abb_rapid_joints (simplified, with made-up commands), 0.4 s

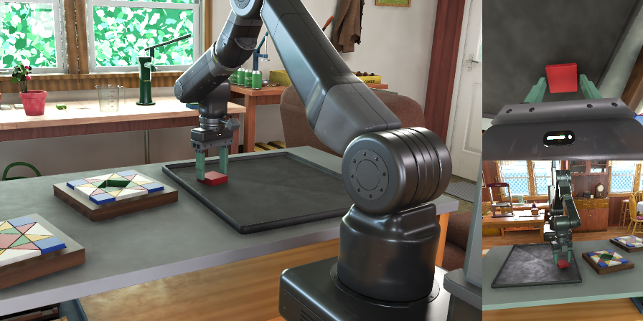R joints -5 60 59 0 61 -11, 702 -11 895, 0 0 -100, -27 96 0, 67. Torso joints 496. Base. Camera -445 547 1278, 84 -47 -26, -48 -87 2
MoveAbsJ [-4.9,59.6,59.3,-0.2,61.1,-11.0], v10, fine, tool0;
g_MoveTo 67.3;
Set_torso [496.1];
Set_base [0.0,0.0,0.0];

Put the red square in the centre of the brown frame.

MoveAbsJ [-4.9,59.2,59.0,-0.2,61.8,-11.0], v10, fine, tool0;
g_MoveTo 52.9;
